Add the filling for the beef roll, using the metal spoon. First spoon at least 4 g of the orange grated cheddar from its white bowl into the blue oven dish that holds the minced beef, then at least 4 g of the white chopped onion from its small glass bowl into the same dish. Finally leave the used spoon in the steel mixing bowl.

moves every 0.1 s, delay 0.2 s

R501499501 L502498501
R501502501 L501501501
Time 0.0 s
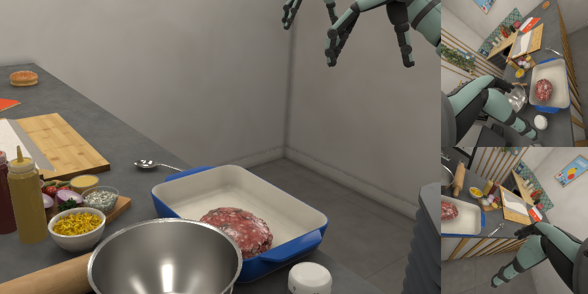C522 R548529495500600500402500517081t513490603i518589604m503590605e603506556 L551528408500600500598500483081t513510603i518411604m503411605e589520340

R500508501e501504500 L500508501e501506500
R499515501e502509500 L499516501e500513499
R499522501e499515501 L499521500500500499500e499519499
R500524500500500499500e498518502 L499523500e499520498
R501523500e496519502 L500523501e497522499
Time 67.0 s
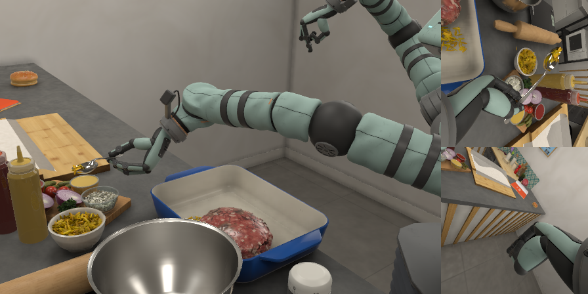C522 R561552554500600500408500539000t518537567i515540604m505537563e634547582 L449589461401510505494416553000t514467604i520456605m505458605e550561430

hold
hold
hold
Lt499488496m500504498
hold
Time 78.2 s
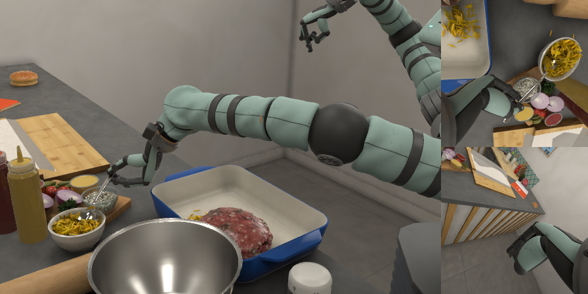C522 R561552554500600500408500539000t518537567i515540604m505537563e634546582 L449596458403522511479403506000t513467604i520455605m504458605e546557416

L504496502483500507500
L505494501484501507500
L506492501485501506500
L507489501487501504500e503502510
L508487500490501503500e502499505
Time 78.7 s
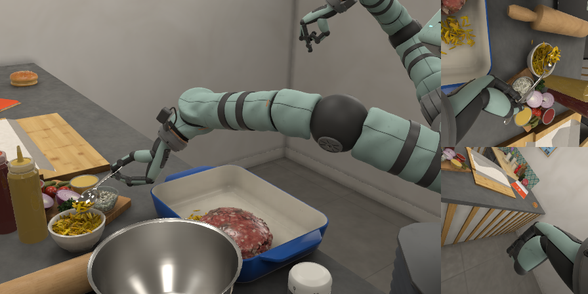C522 R561552554500600500408500539000t518537567i515540604m505537563e634546582 L451594459401513506490408537000t513467604i520455605m504458605e549556425

L507489500493500503500e503499504
L506491500495500502500e501501506
Lt499488495m500504498e499504504
L502497499499500500500
hold
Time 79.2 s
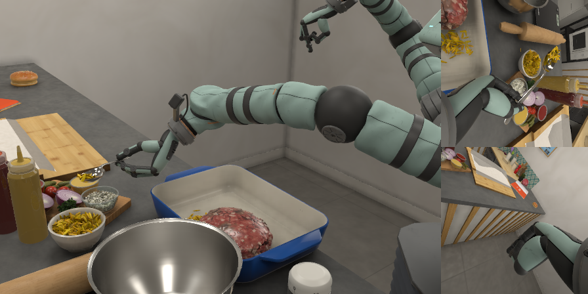C522 R561552554500600500408500539000t518537567i515540604m505537563e634546582 L453589460401509506495414551000t513467604i520455605m504458605e551553426

hold
hold
hold
L501498498
hold
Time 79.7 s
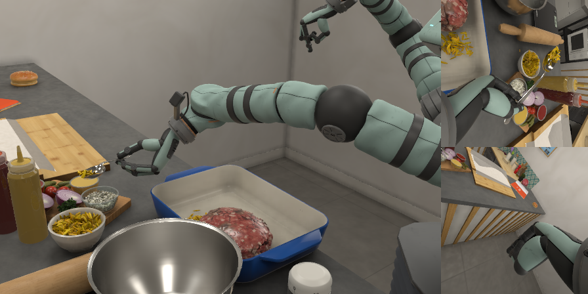C522 R561552554500600500408500539000t518537567i515540604m505537563e634546582 L453589460401510505495414552000t513467604i520455605m504458605e551554426

hold
hold
hold
hold
hold
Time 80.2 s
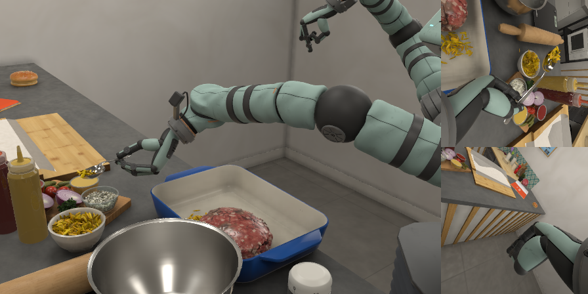C522 R561552554500600500408500539000t518537567i515540604m505537563e634546582 L453589460401510506495414551000t513467604i520455605m504458605e551554426

hold
L506498499500501500500
L513498501500502500500
L522498503500503501500t498488495i498509496
L530498504500504500500
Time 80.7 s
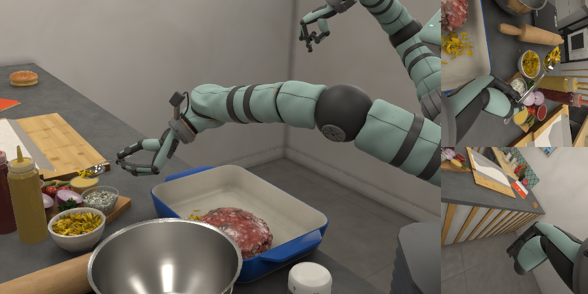C522 R561552554500600500408500539000t518537567i515540604m505537563e634546582 L455589461401510507495414552000t513467604i520455605m504458605e551551425

L536498506500505500500
L539499507500505500500
L539499507500505500500
L538498507500506499500
L538498507500506499500
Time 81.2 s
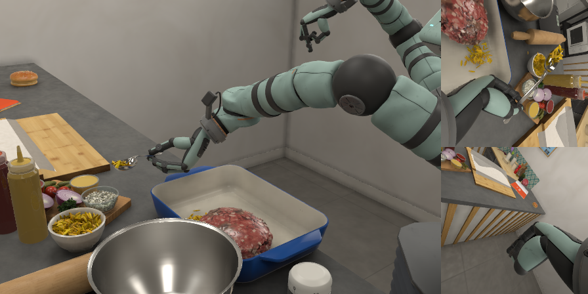C522 R561552554500600500408500539000t518537567i515540604m505537563e634546582 L470589464401509514500414552000t512467604i520456605m504458605e556539420

L539498507499505500500
L539498507499505500500e507491494
L538498507500506500500e504494492
L535498507501506499500
L533497507502505498500
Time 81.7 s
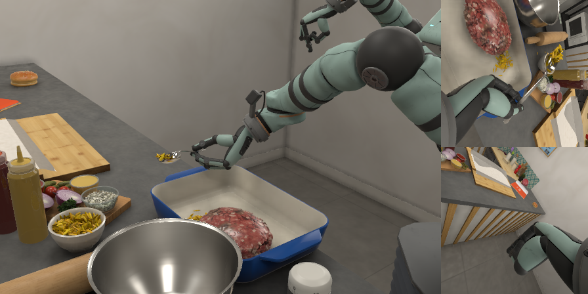C522 R561552554500600500408500539000t518537567i515540604m505537563e634547582 L494589470404509526506415552000t512467604i520456605m504458605e563529415

L527497506505504497500
L520496506509503495500
L511496505512501492500
L505495503514501491500
L502494502515501490500
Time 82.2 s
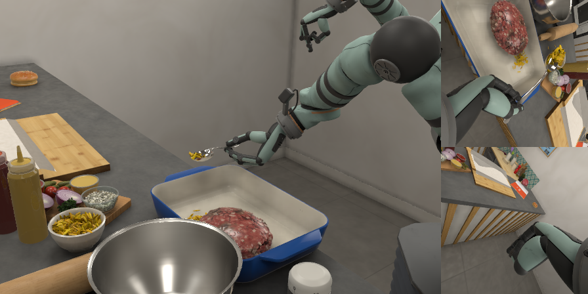C522 R561552554500600500408500539000t518537567i515540604m505537563e634546582 L508588474407511535505409542000t512467604i520456605m504458605e564526409

L501495501516501490500
L501495499516501491500
L501495497515501491500
L499494496515501490500
L498493495515501490500e494511476
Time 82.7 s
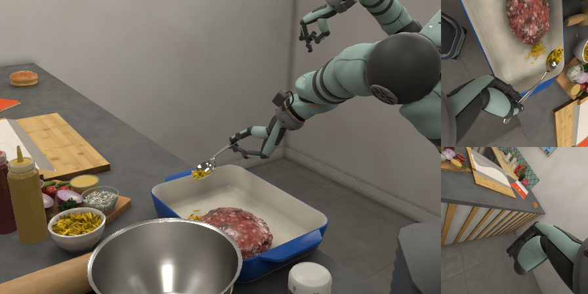C522 R561552554500600500408500539000t518537567i515540604m505537563e634546582 L509586476410517540487402514000t512467604i520456605m504458605e559531395

L498492494516500491500
L498490493516500491500
L496490491515501491500
L495490490515501491500
L495491490516500491500
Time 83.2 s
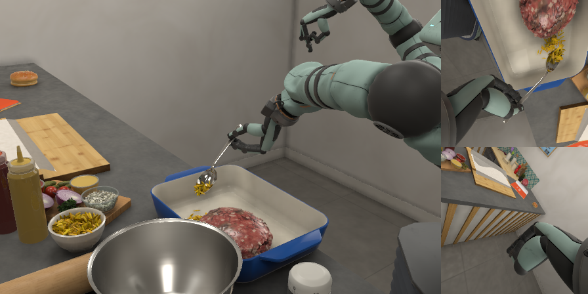C522 R561552554500600500408500539000t518537567i515540604m505537563e634546582 L508583473414521546469406485000t512467604i520456605m504458605e557538381

L495492489516500491500
L494492487516500491500
L493492486516500491500
L492491484515501491500
L491489483515501491500
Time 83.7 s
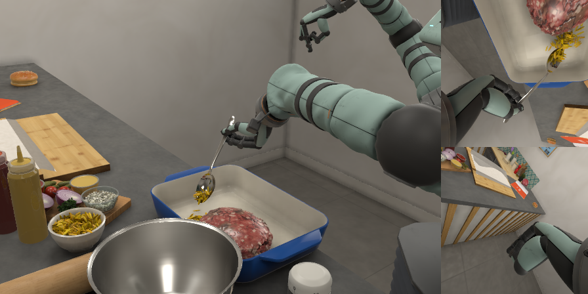C522 R561552554500600500408500539000t518537567i515540604m505537563e634546582 L504579468417521552455420461000t512467604i520456605m504458605e556546370

L491488482516500491500
L491489482516500491500
L490491481516500491500
L490493481516500491500
L490494482515500491500
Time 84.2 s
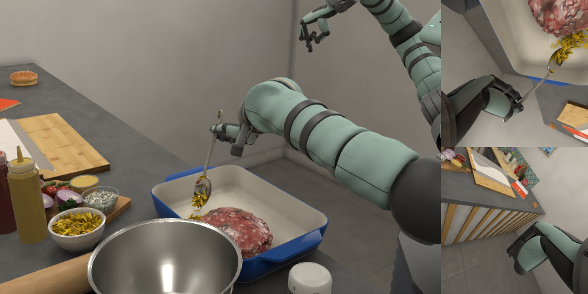C522 R561552553500600500408500539000t518537567i515540604m505537563e634546582 L499574458422518559441447439000t512467604i520456605m504457605e558559357

L491494483514500492500
L494488487511500494500
L497481493507500497500
L500473500501500500500t501488496i499506498m500506497
L500467505497499502500
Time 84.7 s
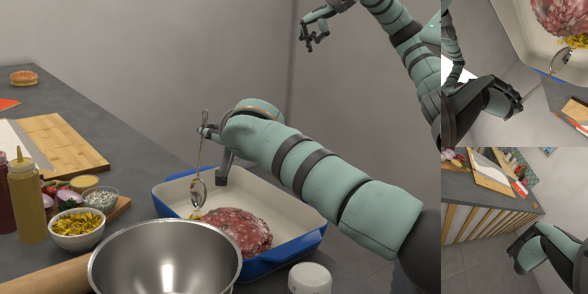C522 R561552553500600500408500539000t518537567i515540604m505537563e634546582 L494570450424515563436472429000t511467604i520456605m504457605e559567353

L493471504495496503500
L482480500495493502500
L469489497496490502500
L460496493496487502500
L457499492496486501500e491491522
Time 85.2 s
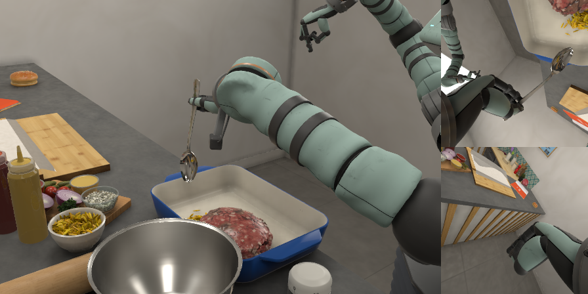C522 R561552554500600500408500539000t518537567i515540604m505537563e634546582 L487556450419516557442467426000t512467604i520456605m505457605e556558360

L457499492497486501500
L457499492497486502500
L456500491497486502500
L459503491497488502500
L463506492497491501500
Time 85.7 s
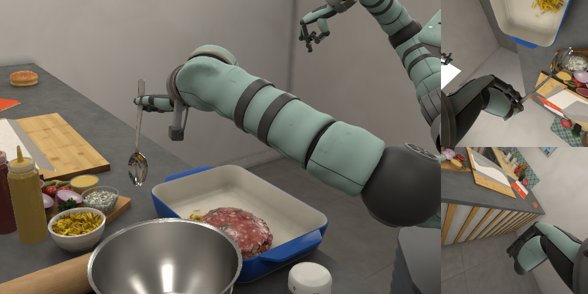C522 R561552553500600500408500539000t518537567i515540604m505537563e634547582 L462556446407517534462461416000t512467604i520456605m505457605e550555374

L470509493498494501500
L477511493499496501500
L485509494
L492505496
hold
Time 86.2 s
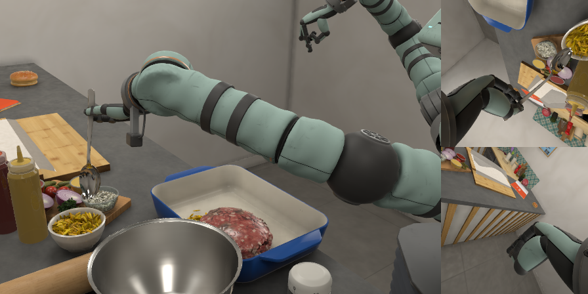C522 R561552554500600500408500539000t518537567i515540604m505537563e634547582 L444561442404517522473457414000t512467604i520456605m505457605e545559388

hold
hold
Lt502488495i498507497
hold
L503499500
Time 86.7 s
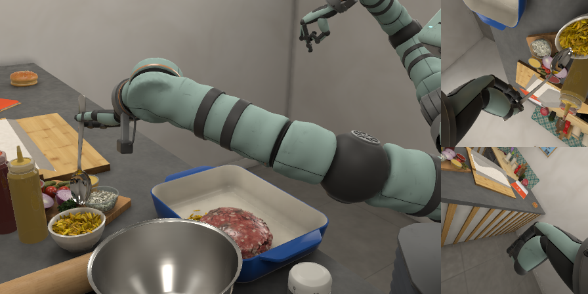C522 R561552554500600500408500539000t518537567i515540604m505537563e634547582 L442562441404517522473457414000t512467604i520456605m505457605e545560389

L503499500
hold
hold
L501501495504500500500
L500504491508500499500
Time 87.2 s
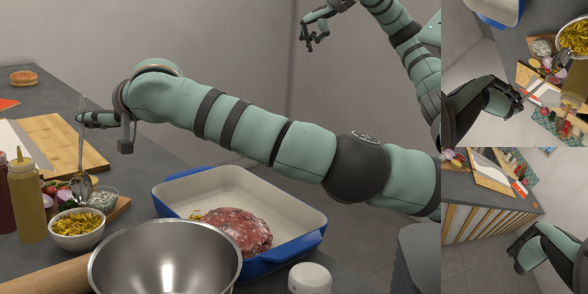C522 R561552554500600500408500539000t518537567i515540604m505537563e634547582 L442562441404517522473457414000t513467604i520456605m505457605e545560389

L499508485512499498500
L498511481515499498500
L498513483513499499500
L499514488510499499500
L500514494
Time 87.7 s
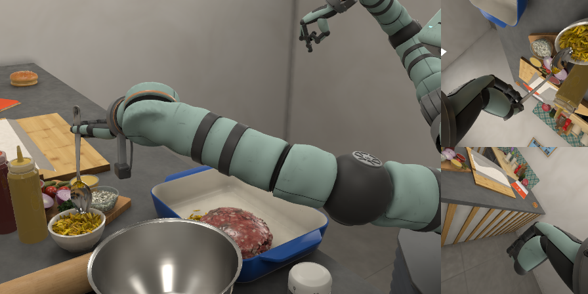C522 R561552553500600500408500539000t518537567i515540604m505537563e634547582 L441567435404515523474476407000t513467604i520456605m505457605e544568381

L502514501499500500500
L503512508493501501500
L504510512488502501500
L504509516485502501500
L504509518483502502500
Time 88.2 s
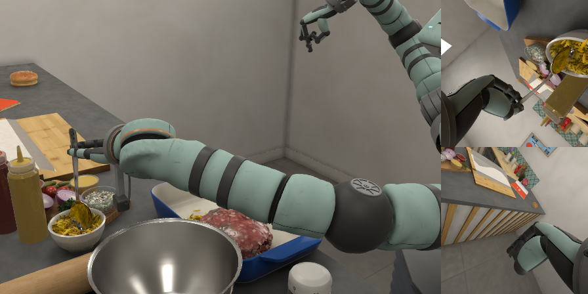C522 R561552553500600500408500539000t518537567i515540604m505537563e634547582 L440575435404515523473475407000t513467604i520457605m505457605e544571381

L504510519482502502500
L505512517482501502500
L505512516482501502500m500507496
L505511515482502502500
L505511513482502502500
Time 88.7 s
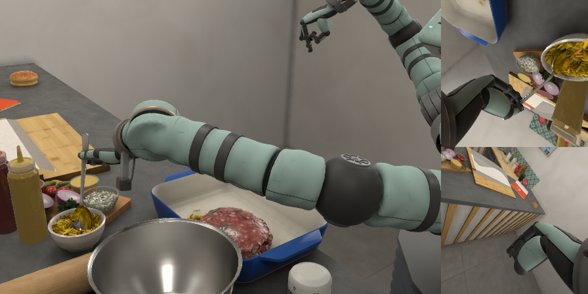C522 R561552554500600500408500539000t518537567i515540604m505537563e634547582 L441582445404519521472445421000t512467604i520457605m505457605e543566390

L505513512482502502500
L505513511482502502500
L506513509482503501500
L506512507483503500500
L506511506483504500500
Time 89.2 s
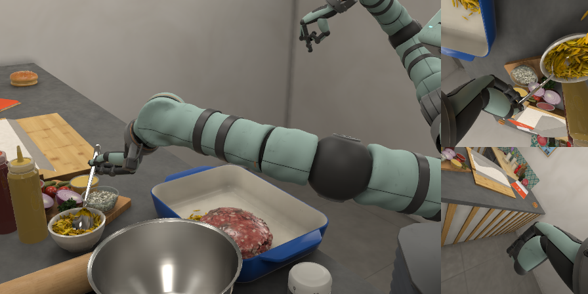C522 R561552554500600500408500539000t518537567i515540604m505537563e634547582 L443589452404522518472420447000t512467604i520457605m506457605e543563401

L506508505482503501500
L506506505482502502500
L506504505483502503500
L506502505483502504500
L506500504482501505500
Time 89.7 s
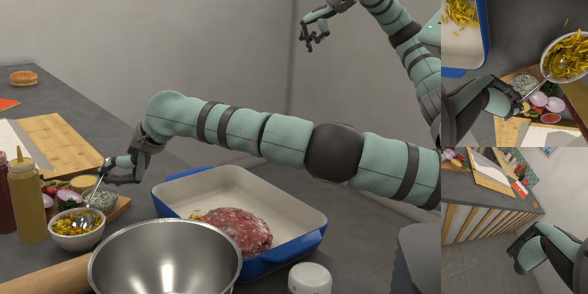C522 R561552554500600500408500539000t518537567i515540604m505537563e634547582 L445595456405526515471407478000t513467604i520456605m506457605e544563412

L506499504482500505500
L506499503482500505500
L505499502483500506500
L505497501483500507500
L505496501483500507500
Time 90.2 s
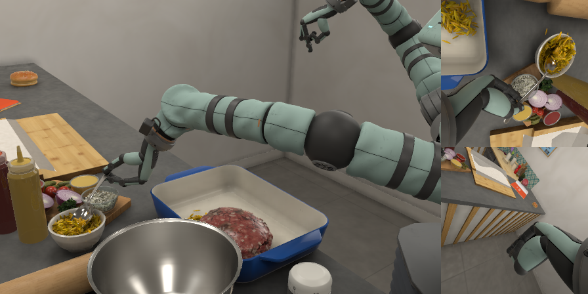C522 R561552554500600500408500539000t518537567i515540604m505537563e634547582 L447596459403522510478403508000t514467604i520456605m505458604e546562420

L505494501484501506500
L506492500485501506500
L507490499487500505500
L508487499489500504500
L508489500492501502500
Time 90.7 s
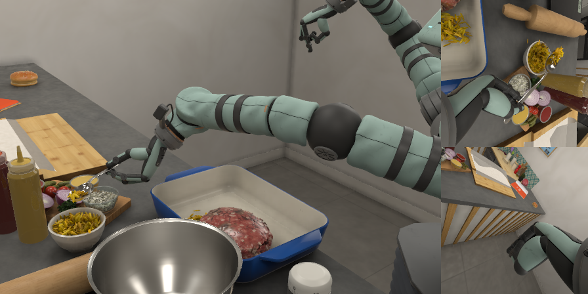C522 R561552554500600500408500539000t518537567i515540604m505537563e634547582 L448593460401512505491409541000t514467604i520455605m505458604e549560427

L506491500495501501500
L504495498497500501500
hold
hold
hold
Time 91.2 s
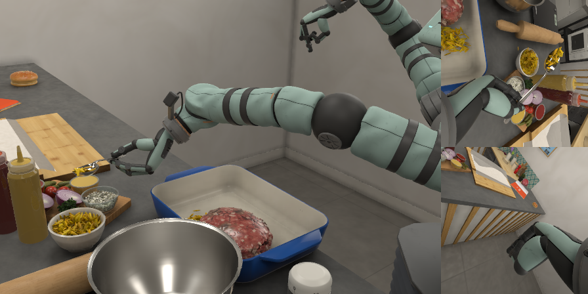C522 R561552554500600500408500539000t518537567i515540604m505537563e634546582 L451589460401509505495414551000t514467604i520455605m505458604e550557428

L502498499
Li497509496m499504498
hold
hold
hold
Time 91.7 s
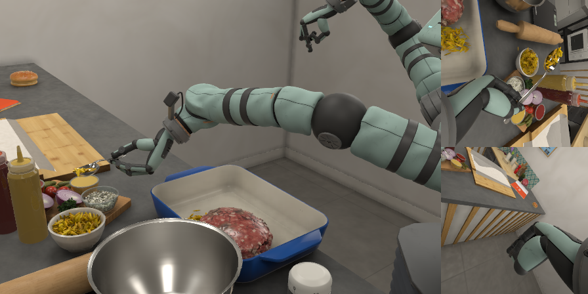C522 R561552554500600500408500539000t518537567i515540604m505537563e634547582 L451589461401509505495414551000t514467604i520455605m505458604e550558429

hold
hold
hold
hold
hold
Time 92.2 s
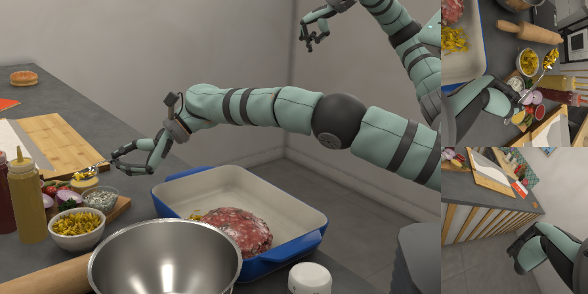C522 R561552554500600500408500539000t518537567i515540604m505537563e634547582 L451589461401509505495414551000t514467604i519455605m505458604e550558429

hold
Lt499488495i499509496
hold
L505498499
L510498500500501500500
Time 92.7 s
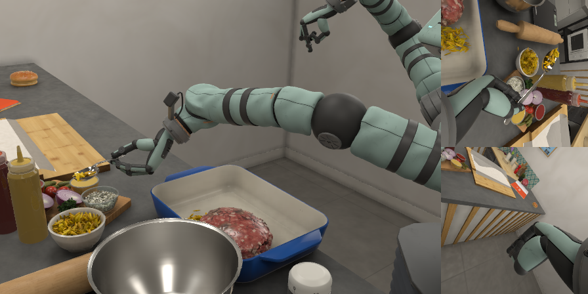C522 R561552554500600500408500539000t518537567i515540604m505537563e634547582 L451589461401509505495414551000t513467604i520455605m505458604e550558429

L519498502500503500500
L528498504500504500500
L535498505500504500500
L538498506499505500500
L538498507499505499500
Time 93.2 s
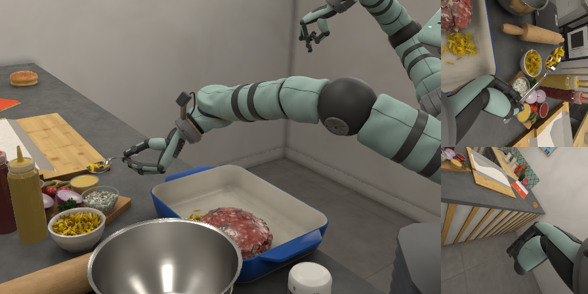C522 R561552554500600500408500539000t518537567i515540604m505537563e634547582 L460589463401509509497414551000t513468604i520456605m505458605e553545423

L538498507500505499500
L538498507500505500500
L538498506500505500500
L538498507500505499500e507488493
L538498507500505499500e505491492
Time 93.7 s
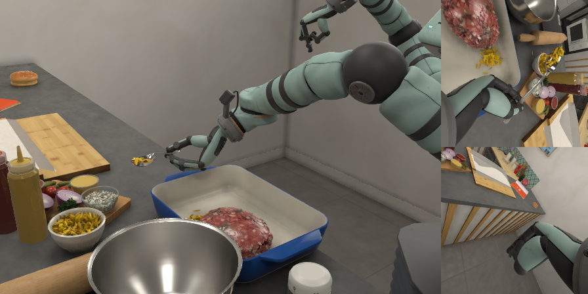C522 R561552554500600500408500539000t518537567i515540604m505537563e634546582 L481589468402509519503415552000t513468604i520456605m505458605e561533418

L538498506500505500500e507491495
L537499506500505500500e508491498
L532497507502505498500e508491499
L527496507504504497500e504494495
L520496506508503495500e498499490
